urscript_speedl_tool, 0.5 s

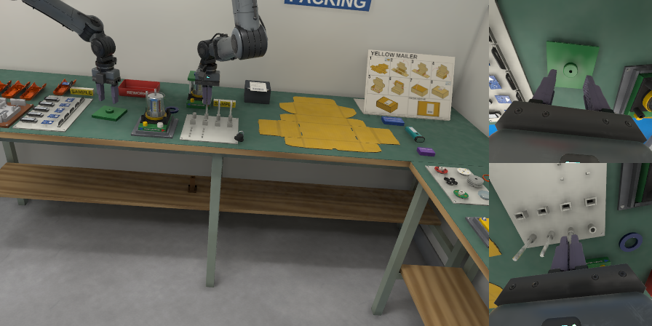R -101 612 1498, 0 100 0, -100 0 -1, 6. L -495 631 1483, 0 100 0, 97 0 -26, 50. Base. Camera 1501, 4 51 86, 100 -9 0

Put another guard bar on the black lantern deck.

speedl(in_tool([0.059, 0.044, -0.125, 0.00, 0.00, 0.00]), a=5) # right
rq_move(254) # right
speedl(in_tool([0.000, 0.000, 0.000, 0.00, 0.00, 0.00]), a=5) # left
rq_move(120) # left
set_base([0.000, 0.000, 0.000])
